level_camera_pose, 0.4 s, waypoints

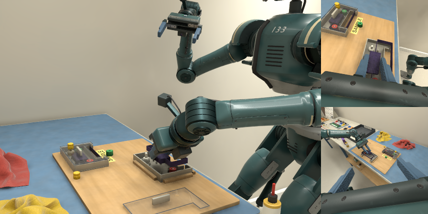R 56 13 1122, -28 47 -84, -96 -15 23, 110. L 3 293 761, -38 63 68, 87 -1 50, 29. Base. Camera 350, 0 23 97, 100 -1 0
R514503530472547416404485523110 L501573440462563568587499550029 B500500500

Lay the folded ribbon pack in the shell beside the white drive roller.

L501575441462563568587499550027
